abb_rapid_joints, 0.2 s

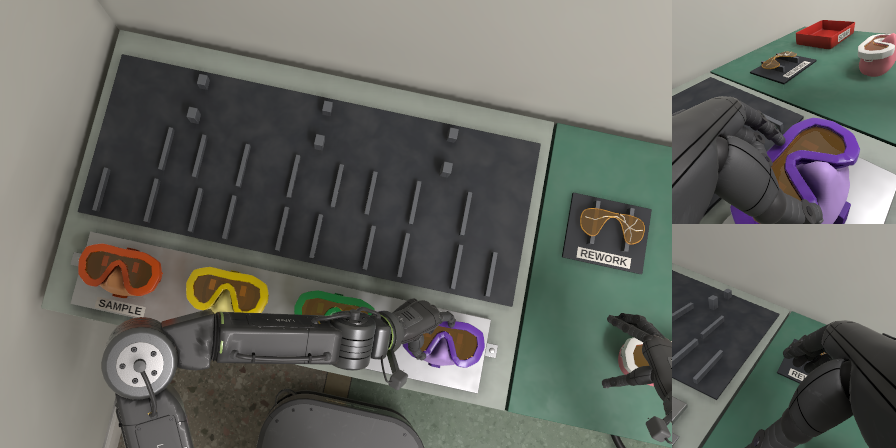R joints 127 84 -109 110 -75 62 -146, 482 -319 191, -1 46 -89, 100 3 0, 81, tips 12 -9 104, 18 87 105, 3 88 106, -10 88 102, -23 85 88. L joints 107 31 -111 115 77 -26 75, 445 -72 84, -27 -49 -83, -85 53 -3, 40, tips 14 -3 105, 13 -75 105, 5 -36 63, -8 -34 56, -17 -33 50. Torso joints 553. Base. Camera 446 114 1146, 14 2 -99, 21 -98 1
T_ROB_R: MoveAbsJ [127.4,83.5,-108.5,109.6,-75.0,61.7,-145.9], vmax, fine, tool0;
T_ROB_R: g_MoveTo 80.6;
T_ROB_R: Set_thumb [12.3,-8.7,103.8];
T_ROB_R: Set_index [17.6,87.1,104.9];
T_ROB_R: Set_middle [3.3,87.7,105.5];
T_ROB_R: Set_ring [-10.4,88.2,102.3];
T_ROB_R: Set_little [-23.1,84.6,87.6];
T_ROB_L: MoveAbsJ [107.1,31.2,-110.5,115.1,76.6,-25.9,75.0], vmax, fine, tool0;
T_ROB_L: g_MoveTo 40.1;
T_ROB_L: Set_thumb [14.2,-3.0,104.7];
T_ROB_L: Set_index [13.0,-75.2,104.7];
T_ROB_L: Set_middle [5.2,-36.2,62.6];
T_ROB_L: Set_ring [-8.3,-33.8,55.7];
T_ROB_L: Set_little [-17.5,-33.1,50.0];
Set_torso [552.7];
Set_base [0.0,0.0,0.0];

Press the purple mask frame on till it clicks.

T_ROB_R: MoveAbsJ [127.3,83.4,-108.6,109.3,-74.9,61.6,-146.1], vmax, fine, tool0;
T_ROB_R: Set_thumb [12.1,-8.7,103.5];
T_ROB_R: Set_index [17.5,86.5,104.7];
T_ROB_R: Set_middle [3.4,87.9,105.5];
T_ROB_R: Set_ring [-10.3,88.6,102.3];
T_ROB_R: Set_little [-23.5,86.3,86.5];
T_ROB_L: MoveAbsJ [105.4,30.7,-110.9,114.6,73.8,-25.6,76.3], vmax, fine, tool0;
T_ROB_L: g_MoveTo 39.8;
T_ROB_L: Set_thumb [12.6,-3.2,104.7];
T_ROB_L: Set_index [12.7,-75.0,105.8];
T_ROB_L: Set_middle [5.2,-36.2,62.7];
T_ROB_L: Set_ring [-8.4,-34.2,55.9];
T_ROB_L: Set_little [-17.2,-33.1,50.1];
